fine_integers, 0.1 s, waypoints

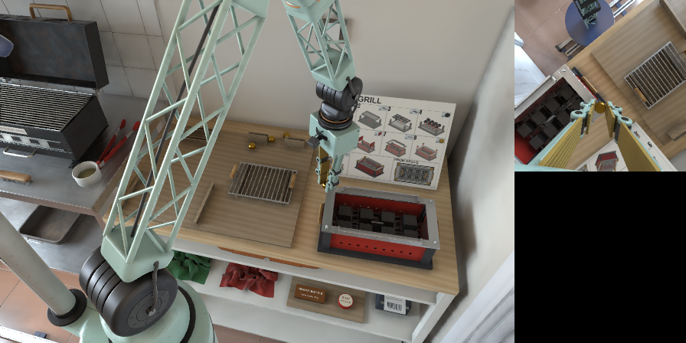R 619 -231 166, 0 1 -100, 61 80 1, 27. Base. Camera -176 -402 1054, 61 32 -72, 41 -91 -5
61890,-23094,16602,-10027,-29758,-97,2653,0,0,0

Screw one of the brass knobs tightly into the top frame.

62755,-23802,16102,-10028,-29758,-97,0,-11,49,11
